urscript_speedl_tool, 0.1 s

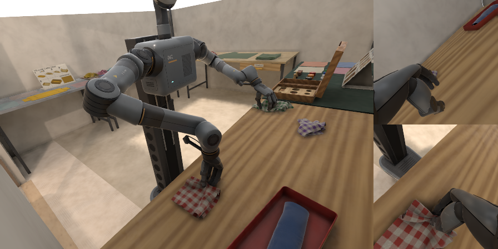R 13 556 533, -35 83 -43, 53 55 64, 0, tips 17 38 122, 24 53 125, 6 52 124, -13 48 121. L 402 465 990, 8 99 -12, -61 14 78, 40, tips 16 -18 123, 26 -75 125, 6 -75 124, -15 -75 121. Base. Camera 1379, -5 47 88, 99 11 0

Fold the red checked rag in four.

speedl(in_tool([0.001, 0.004, -0.014, 0.00, 0.00, 0.00]), a=5) # right
rq_move(255) # right
set_thumb([-0.014, -0.064, 0.041]) # right
set_index([-0.001, 0.052, 0.030]) # right
set_middle([0.000, 0.055, 0.017]) # right
set_ring([0.002, 0.042, 0.001]) # right
speedl(in_tool([0.000, 0.000, 0.000, 0.00, 0.00, 0.00]), a=5) # left
rq_move(148) # left
set_thumb([0.000, 0.000, 0.000]) # left
set_index([0.000, 0.000, 0.000]) # left
set_middle([0.000, 0.000, 0.000]) # left
set_ring([0.000, 0.000, 0.000]) # left
set_base([0.000, 0.000, 0.00])
